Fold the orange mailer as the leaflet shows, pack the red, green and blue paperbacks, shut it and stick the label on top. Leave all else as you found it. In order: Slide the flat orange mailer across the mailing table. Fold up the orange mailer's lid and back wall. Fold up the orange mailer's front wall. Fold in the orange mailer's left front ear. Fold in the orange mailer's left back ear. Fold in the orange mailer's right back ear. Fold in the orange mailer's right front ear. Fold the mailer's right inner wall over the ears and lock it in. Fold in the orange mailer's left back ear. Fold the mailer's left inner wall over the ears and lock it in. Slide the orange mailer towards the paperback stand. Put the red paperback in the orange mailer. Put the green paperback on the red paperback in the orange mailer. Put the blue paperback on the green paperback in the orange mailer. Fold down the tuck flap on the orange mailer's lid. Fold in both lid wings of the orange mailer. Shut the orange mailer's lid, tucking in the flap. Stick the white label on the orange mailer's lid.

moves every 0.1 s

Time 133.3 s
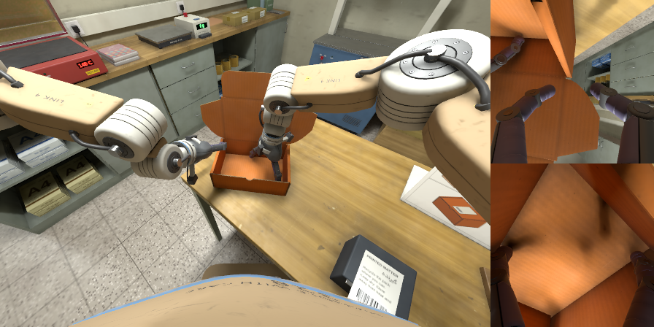C551 R516620337493600496549500413126t500419643i500580643e557527304 L472595346527559576404514523050t500534646i500468647e405526302 E500552

L472477484499520501500
L474476485499520500500
R502499498500501500500 L474476486499520500500
R502502498500503500500 L474476486500520501500
R503504497500504500500 L475477486500520501500
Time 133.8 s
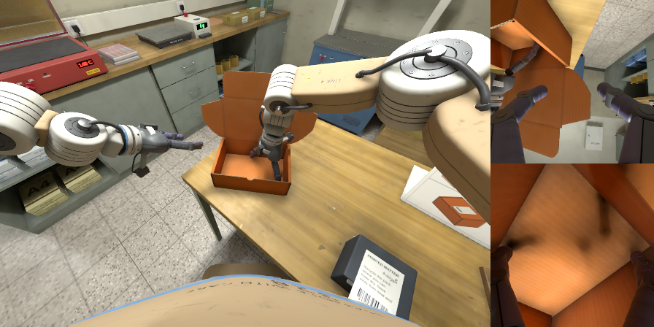C551 R516620337493600496548500412126t500419643i500580643e558528304 L458583338550561561417513555062t500539646i500461647e372528278 E500552

R510503492500500501500 L475478487499520501500
R518501486500494501500 L474478487499520501500
R522500482500491500500 L474478487499519501500
R521499482500491500500t500501500 L474477487498519501500e491496480
R513499489500495500500i500501500 L474478487498519501500e496494488
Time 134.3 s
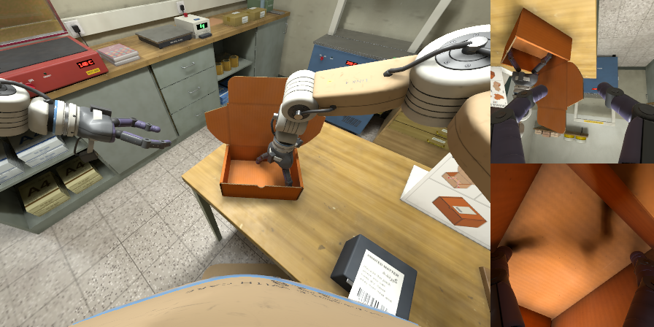C551 R524621331493600495556500417126t500418642i500580643e570526305 L445572331567563539442513580062t500539646i500461647e362528260 E500552

L475479488499518501500e499494494
L485487492499512501500e500495500
L496495497
hold
hold
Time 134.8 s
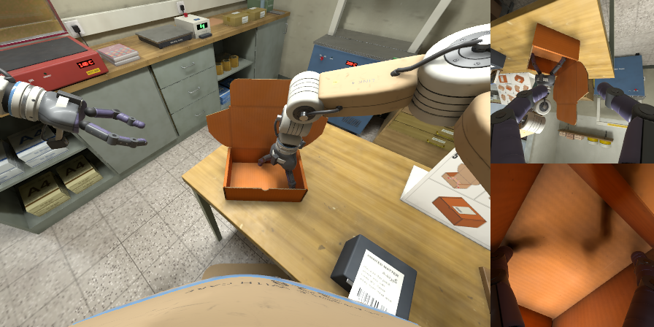C551 R525621330493600495557500418126t500419642i500581643e571526305 L438567328572564526457513589062t500539646i500461647e362526258 E500552

Ri500499500
hold
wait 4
B500500498
Rt500499500 B501501496
B501502494
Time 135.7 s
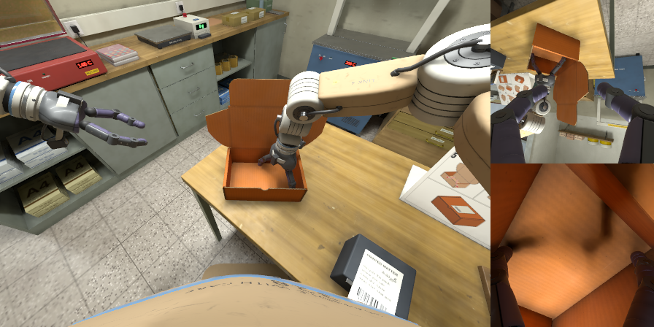C551 R525621330493600495557500418126t500419642i500580643e570526305 L438567328572564526457513589062t500539646i500461647e361526259 E500552

L501499500 B501502492
Rt500501500 B502502490
B502503488
B502503486
B503503485
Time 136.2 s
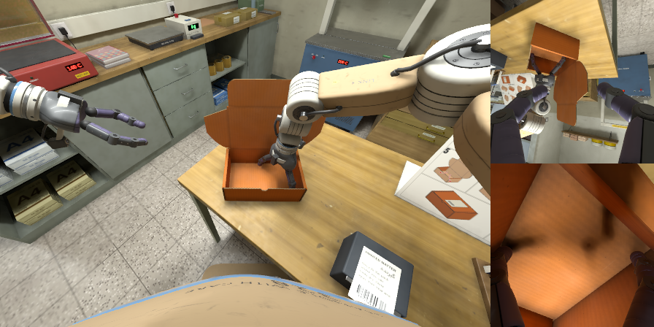C551 R525621330493600495557500418126t500419642i500580643e571526305 L438567328572564526457513589062t500539646i500461647e362526259 E500552

Rt500501501 B503504484
B503504484
B503504483
B503504483
B502504483
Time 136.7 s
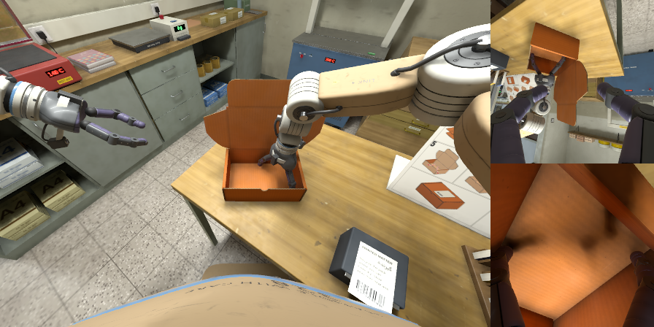C551 R525621330493600495557500418126t500419643i500580643e571526305 L438567328572564526457513589062t500539646i500461647e362526259 E500552

B502504483
B503503484
B503503485
B502503486
B502503487
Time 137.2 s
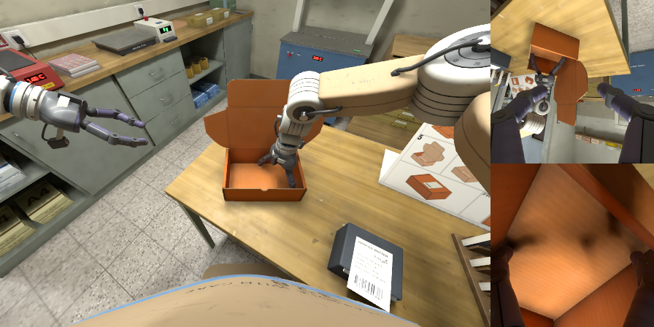C551 R525621330493600495557500418126t500419643i500580643e571526305 L438567328572564526457513589062t500539646i500461647e362526259 E500552

Ri500501501 B502503489
B502502491
Rt500500499i500501500 B501502493
Rt500499499 B501501495
B501501497
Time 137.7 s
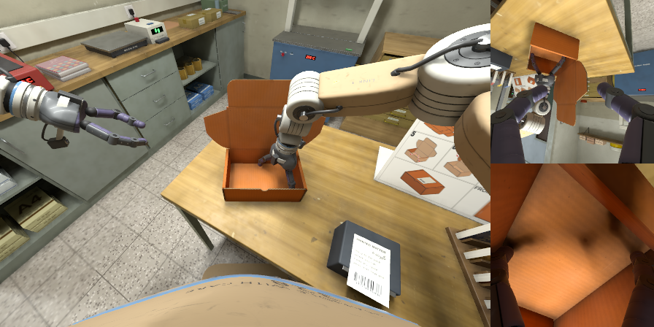C551 R525621330493600495557500418126t500420642i500580644e571526305 L438567328572564526457513589062t500539646i500461647e362526259 E500552

hold
B500500498
Ri500501499 B500500497
Rt500499500 B501501495
B501502493
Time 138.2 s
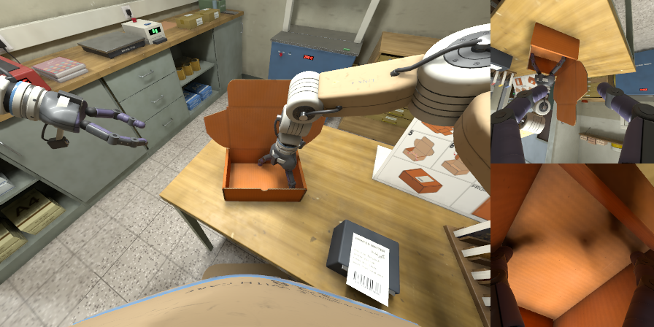C551 R525621330493600495557500418126t500419642i500580643e570526305 L438567328572564526457513589062t500539646i500461647e362526259 E500552

Ri500501499 B501503491
B502503489
B502503487
B502503486
B503503485
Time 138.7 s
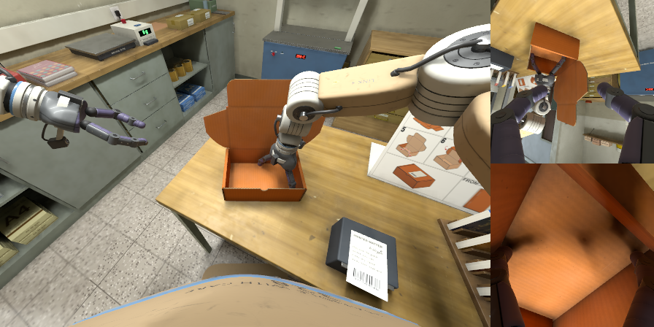C551 R525621330493600495557500418126t500419642i500580643e571526305 L438567328572564526457513589062t500539646i500461647e362526259 E500552

B503503484
B503504483
B503504482
B503504483
Ri500502500 B503504483
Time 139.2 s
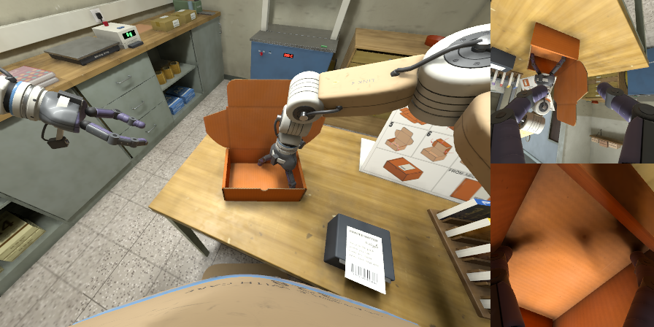C551 R525621330493600495557500418126t500419642i500580643e571526305 L438567328572564526457513589062t500539646i500461647e362526259 E500552

B503504483
Ri500502499 B502504484
Ri500502499 B502504485
B502503486
B502503487
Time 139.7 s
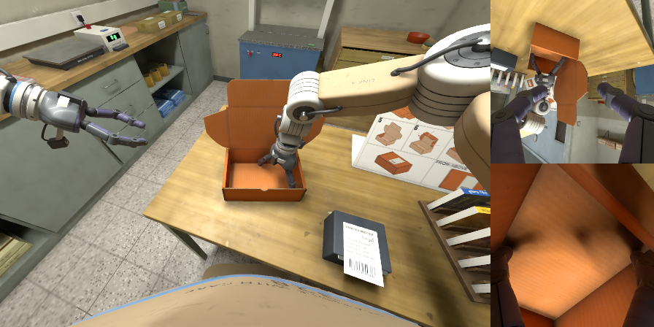C551 R525621330493600495557500418126t500419642i500580643e571526305 L438567328572564526457513589062t500539646i500461647e362526259 E500552

B502503489
Ri500502499 B502502490
B502501492
Rt500500499 B501501494
B500501496
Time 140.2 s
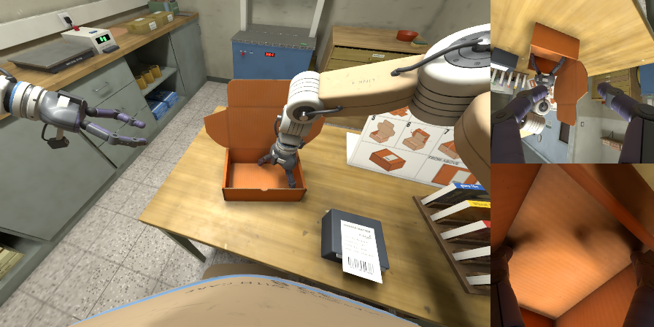C551 R525621330493600495557500418126t500419642i500581643e571526305 L438567328572564526457513589062t500539646i500461647e362526259 E500552

hold
Ri500502499
Rt500499500 B501501498
B501501495
B501502493
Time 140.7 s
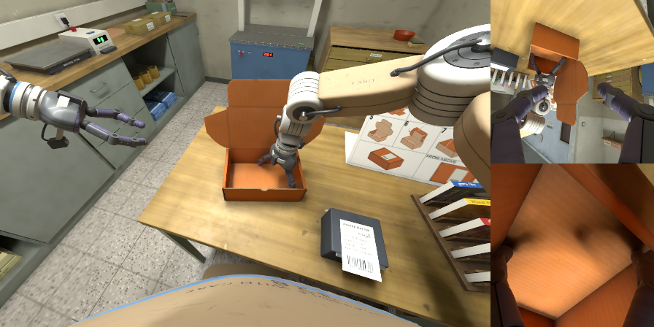C551 R525621330493600495557500418126t500419642i500581643e571526305 L438567328572564526457513589062t500539646i500461647e362526259 E500552

B502502491
Ri500501499 B502502489
B502503488
Rt500499500 B502504486
B503504485
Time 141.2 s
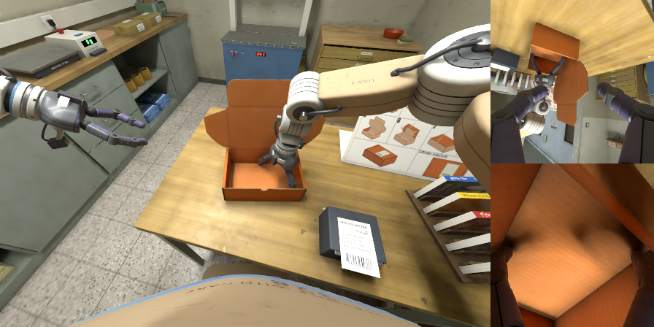C551 R525621330493600495557500418126t500419642i500581642e570526305 L438567328572564526457513589062t500539646i500461647e362526259 E500552

B503503484
B503503483
B503504483
B503504483
B502504483
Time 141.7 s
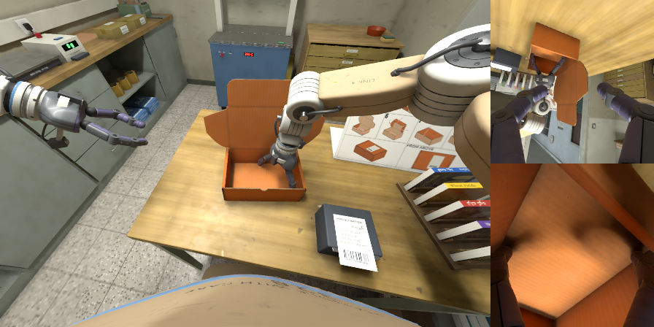C551 R525621330493600495557500418126t500419642i500580642e571526305 L438567328572564526457513589062t500539646i500461647e362526259 E500552

Ri500501500 B502504484
B503504484
B503503486
B502503487
Rt500501500 B502503488
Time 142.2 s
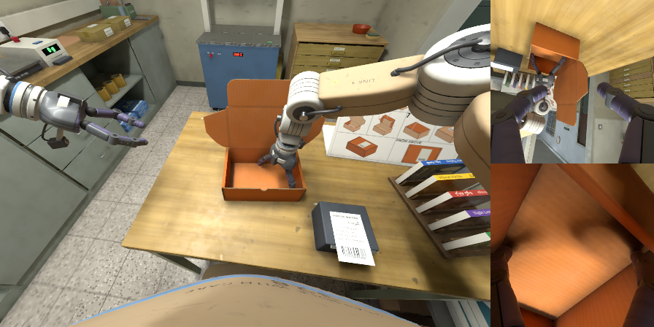C551 R525621330493600495557500418126t500419642i500580643e571526305 L438567328572564526457513589062t500539646i500461647e362526259 E500552

B502502489
B501502492
Ri500501500 B501502494
B501501496
hold
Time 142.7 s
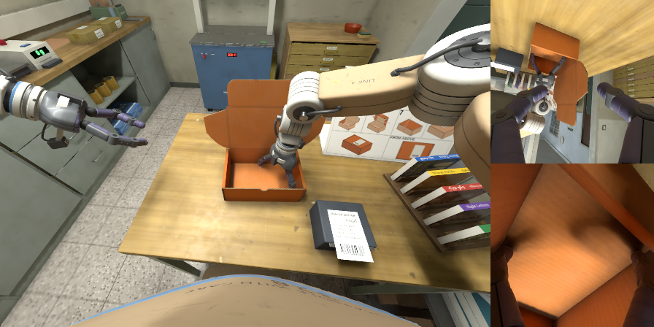C551 R525621330493600495557500418126t500420642i500581643e571526305 L438567328572564526457513589062t500539646i500461647e362526259 E500552

B500501496
B501502490
Rt500501501 B502503488
hold
hold
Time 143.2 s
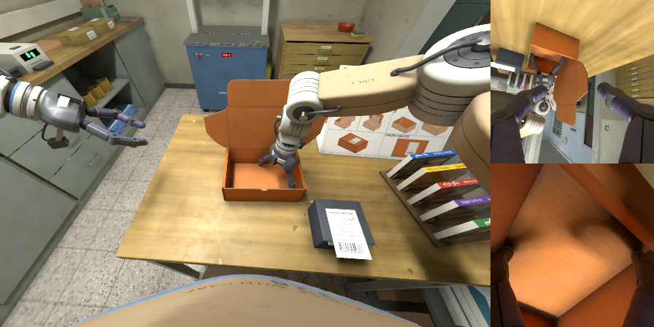C551 R525621330493600495557500418126t500420643i500581643e571526305 L438567328572564525457514589062t500539646i500461647e362526259 E500552

hold
Ri500499500
hold
hold
hold
R500487498501494500500i500499500
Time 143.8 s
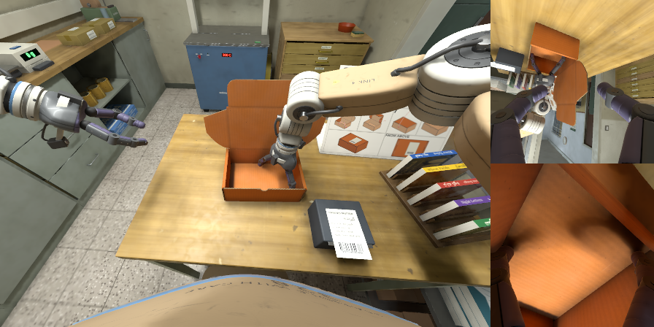C551 R525621330493600495557500418126t500420643i500581643e571526305 L438567328572564526457513589062t500539646i500461647e362526259 E500552

R499474498501489500500
R499464498502490500500t500499499
R499458498503493500500
R501456498504495500500
R504458497504498500500t500493496i500507496
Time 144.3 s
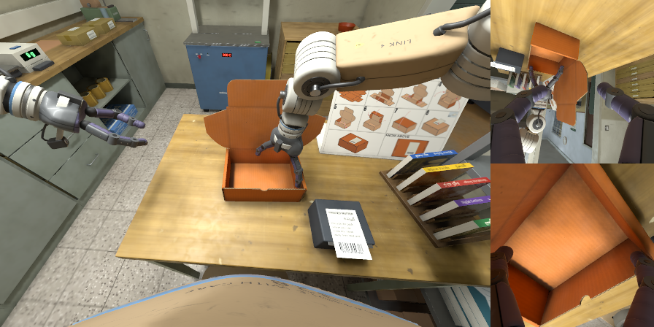C551 R524603330493600500569504427126t500419642i500580643e573513302 L438567328572564526457513589062t500539646i500461647e362526259 E500552

R516473492504505502500t500487491i500513491
R529488487503512506500i500512492
R536495484503516508500
R537496484503517508500
R536496484503517508500e550503480
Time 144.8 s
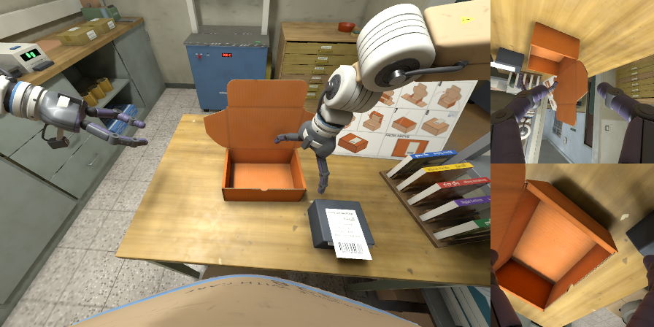C551 R538595324484598509551516415126t500406633i500592635e596510295 L438567328572564526457513589062t500539646i500461647e361526259 E500552

R535496484503517507500
R535496486503517507500
R535496489502517507500
R536497491501516507500
R536497492501517507500
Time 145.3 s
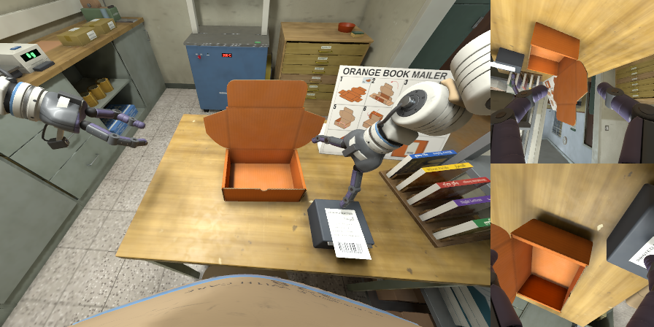C551 R557593318475595521518526405126t500406633i500593634e621515280 L437567328572564526457513589062t500539646i500461647e361526259 E500552

R535496494501517506500
R535496495501517506500
R535496496501517507500
R535496496501517507500
R534497495501517506500
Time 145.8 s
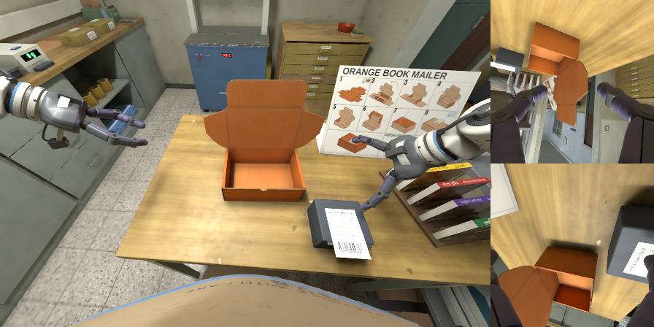C551 R576592316472590532484528405126t500406633i500593634e636524259 L437567328572564526457513589062t500539646i500461647e361526259 E500552

R535496496501517506500
R535496496501517507500
R534496496501517507500
R535496495501518506500
R534496495501518506500
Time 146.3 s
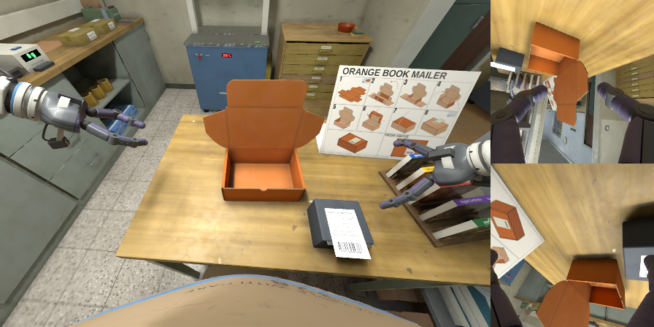C551 R595590314472586543451525417126t500406633i500593634e642535239 L437567328572564526457513589062t500539646i500461647e361526259 E500552

R533496496501517506500
R534496496501517507500e500517479
R534496496501517507500e499516481
R534496496501518507500e498510479
R534496495501518506500e498503480
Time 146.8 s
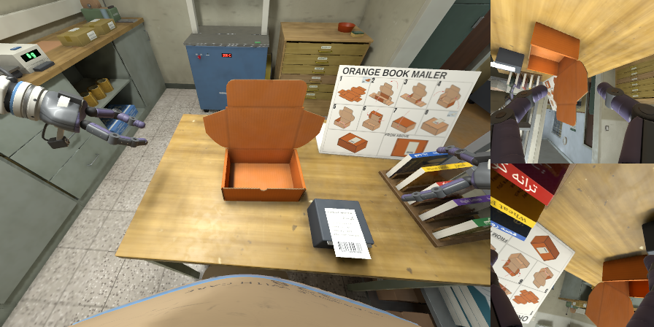C551 R613588313476582553423518438126t500406633i500593634e641544226 L437567328572564526457513589062t500539646i500461647e361526259 E500552

R533496496501517506500e498500483
R533496496501517506500e498497484
R533496496501517506500
R534496495501518506500
R533495496501518506500e497497488
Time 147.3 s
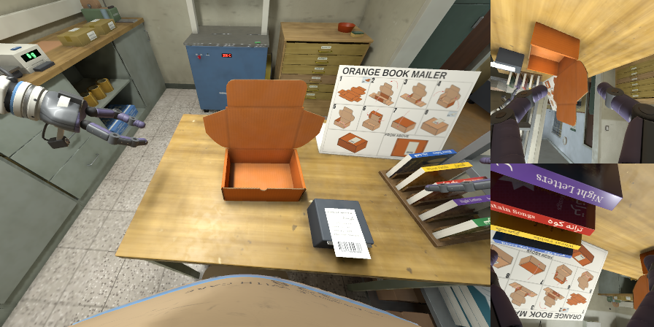C551 R632587311485578560406508466126t500406633i500593634e640544217 L437567328572564526457513589062t500539646i500461647e361526260 E500552

R534495496501518507500
R531496496501516506500
R519497497501510503500
hold
hold
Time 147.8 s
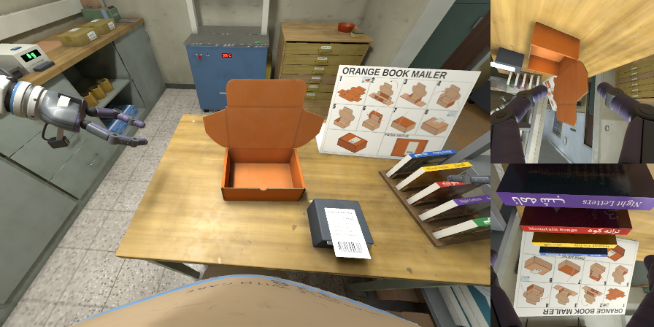C551 R645585310492576564401500488126t500406633i500593634e639543214 L437567328572564526457513589062t500539646i500461647e361526260 E500552

hold
hold
hold
R498498500
hold
hold
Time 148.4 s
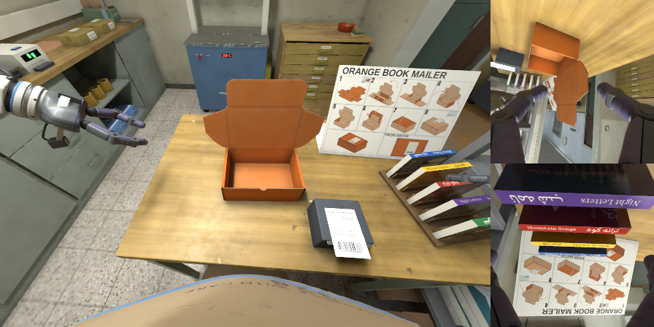C551 R645585310492577564401500488126t500406633i500593634e639543214 L437567328572564526457513589062t500539646i500461647e361526260 E500552

hold
R499517499
R499534499t500504503i500496502
R499536498t500505503i500493504
R500528498t500504503i500497503e498506496
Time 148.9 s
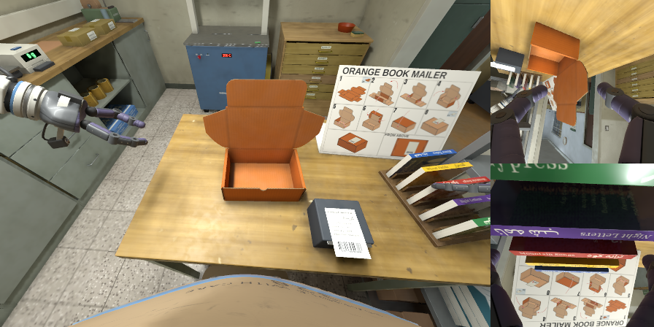C551 R644596310492577564401500488126t500409635i500590636e639544212 L437567328572564526457513589062t500539646i500461647e361526260 E500552

R500515498t500506504i500491505e499506499
R499504499t500499500i500501500
R499499499t500499499
Rt500503503i500502499
hold
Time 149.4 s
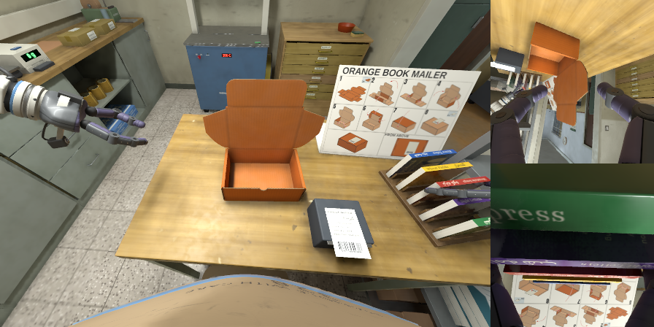C551 R645601310492577564401500488126t500411637i500588638e638545212 L437566328572564526457513589062t500539646i500461647e361526260 E500552

hold
Rt500506504
Rt500506503
Rt500506503
Ri500493504
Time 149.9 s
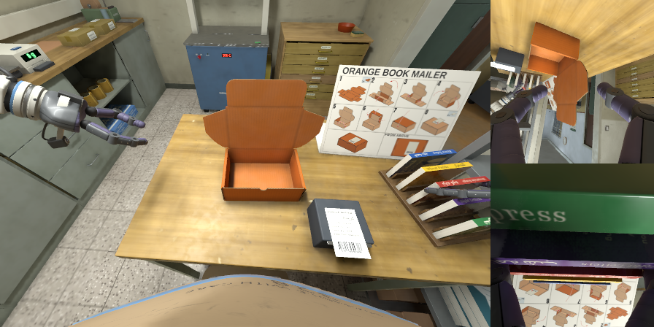C551 R645601310492577564401500488126t500420643i500588638e638545212 L437566328572564526457513589062t500539646i500461647e361526260 E500552

Rt500512504i500480508
Rt500520506i500467511
Rt500522506i500467510
hold
hold
Ri500468510
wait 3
R499479499
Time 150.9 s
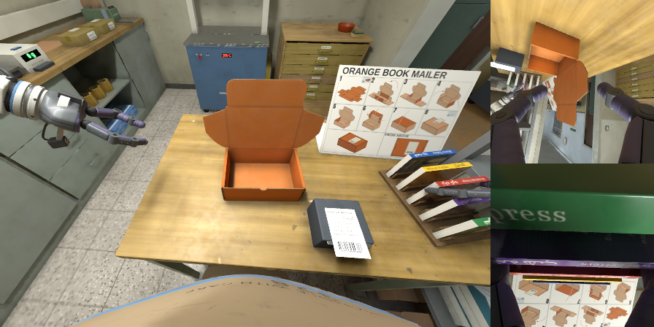C551 R644600310492577564401500488126t500422643i500584639e638545212 L437566328572564526457513589062t500539646i500461647e361526260 E500552

R496463500
R478468501498501502500
R458482501496501503500
R450491502495501503500
R448492502494501504500e506495525
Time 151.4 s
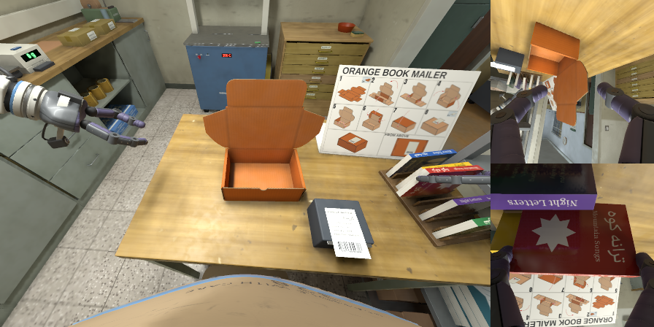C551 R627589311490580559401495490126t500423644i500584640e640542216 L437566328572564526457513589062t500539646i500461647e361526260 E500552

R449493502494501504500
R449492502494501504500
R449493501494500504500
R449493502494500504500t500521506i500470509
R450492502495501505500
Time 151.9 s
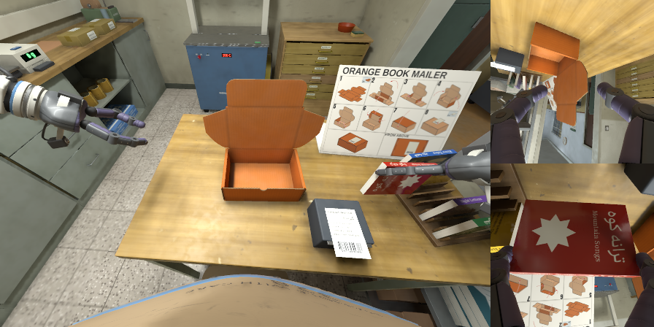C551 R600586312486585550401488493126t500423644i500584640e642536235 L437567328572564526457513589062t500539646i500461647e361526259 E500552

R451492501495501505500
R464495500496500503500
R478496500497500502500
R486496499498500502500
R485497500499499502500e495487511
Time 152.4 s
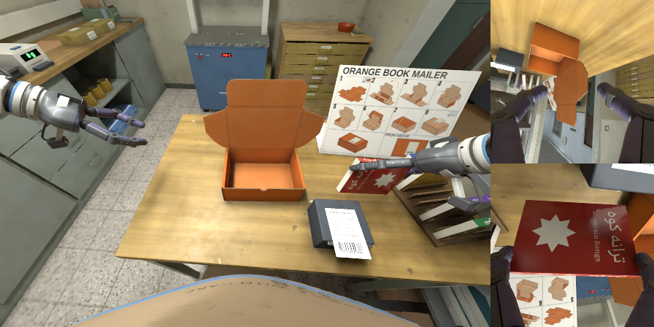C551 R584585313482587545402483495126t500423644i500584640e640530252 L437566328572564526457513589062t500539646i500461647e361526259 E500552

R484497500499499502500e493476508
R483496500498499502500e491464505
R484496500498500501500e487452503
R477495500497502502500e475440509
R464493500496502503500e468450523
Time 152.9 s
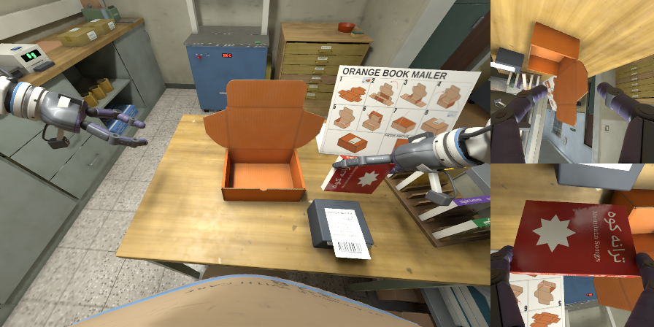C551 R573584314480589542402480496126t500423644i500584640e632509256 L437567328572564526457513589062t500539646i500461647e361526259 E500552

R454492501494502503500e466470537
R449492502494501504500e464481540
R450489505494502505500
R450486508494503505500
R451489510495503501500
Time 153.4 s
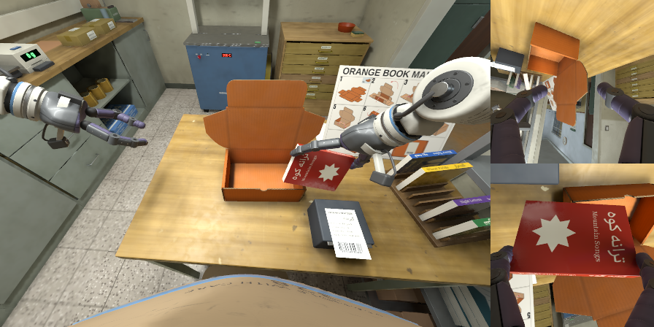C551 R546579317477592533403474504126t500423644i500584640e612494274 L437567328572564526457513589062t500539646i500461647e361526259 E500552

R451494511496501496500
R449500511496499492500e428485527
R450505510496498489500i500471509
R450507510497498487500
R451508509498498486500
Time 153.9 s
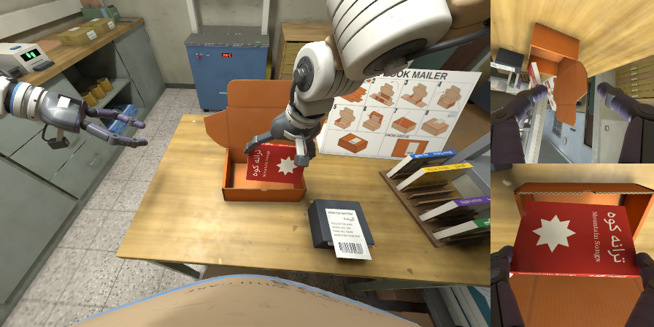C551 R519581323496597525400494504126t500423644i500584640e573488287 L437567328572564526457513589062t500539646i500461647e362526259 E500552

R468505505499498491500
R489501500
hold
R503498499
R501499499
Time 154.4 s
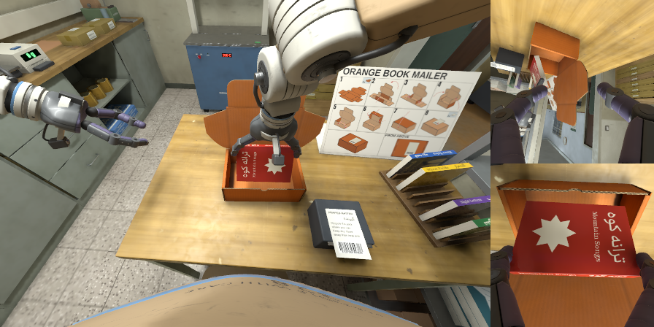C551 R514583324500597524400500503126t500423644i500584639e560490288 L438567328572564526457513589062t500539646i500461647e361526259 E500552

R500514499
R500533499e492518512
R501542499e489524515
R502543499e490527515
R502534504
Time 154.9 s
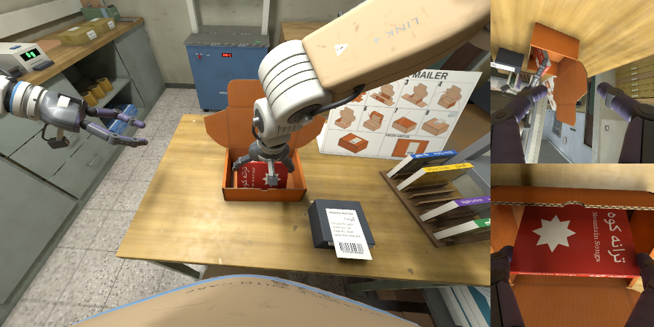C551 R514602325501597524400500502126t500423644i500584639e557499294 L438567328572564526457513589062t500539646i500461647e362526259 E500552

R502522511
R501516516
R501518517
R501522516e496527511
R501522515e498530512
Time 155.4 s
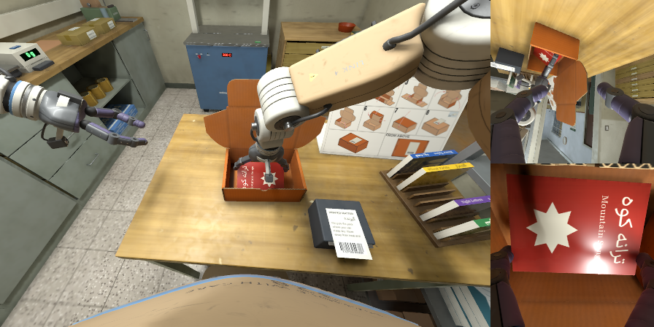C551 R514612334500597524400499503126t500424644i500585639e555510299 L438567328572564526457513589062t500539646i500461647e362526259 E500552

R502523512e498530510
R502524508t500518506i500476509e496527507
R502516504t500507503i500490505
Rt500499499i500500499
Rt500497498i500502498
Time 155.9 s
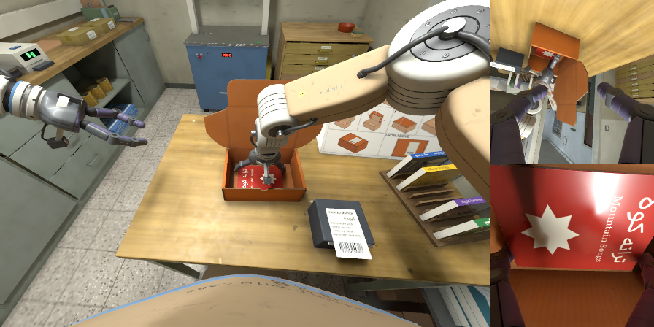C551 R514620338500597524400499502126t500423643i500587638e555520303 L438566328572564526457513589062t500539646i500461647e362526259 E500552

Rt500495496i500504497
Rt500486490i500509495
Rt500487492i500510495
Ri500504498
Ri500497501
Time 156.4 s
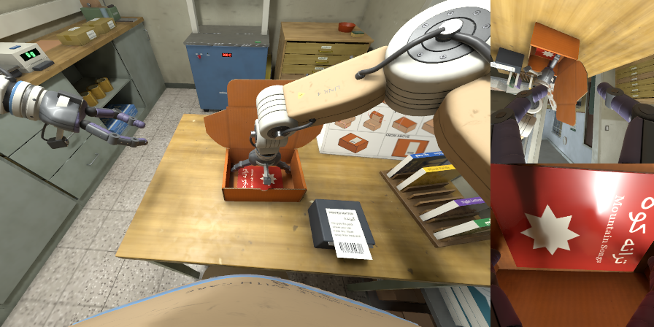C551 R514621338500597525400500502126t500408634i500596633e555520303 L438567328572564526457513589062t500539646i500461647e362526259 E500552

hold
R501498499
R501482499
R501462499
R501467499
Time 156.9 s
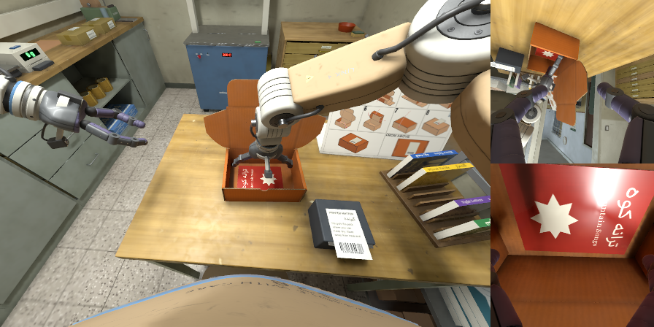C551 R514611338500597525400500502126t500408634i500591635e556515301 L438567328572564526457513589062t500539646i500461647e362526259 E500552

R501486498i500501500
hold
hold
R501499499
hold
R502499499
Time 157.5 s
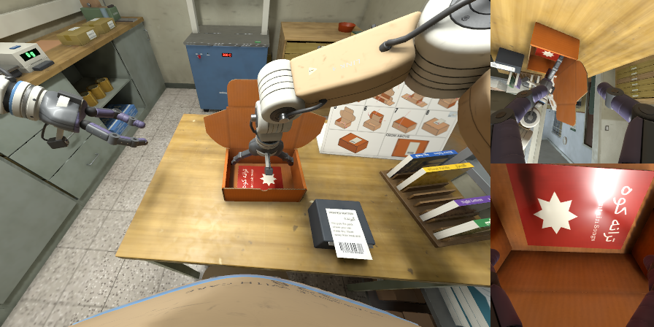C551 R514610338500597524400500502126t500408634i500592635e557513301 L438567328572564526457513589062t500539646i500461647e362526259 E500552

R503499499
hold
hold
hold
R503477494499495494500t500499499i500501499
R506457489499490489500
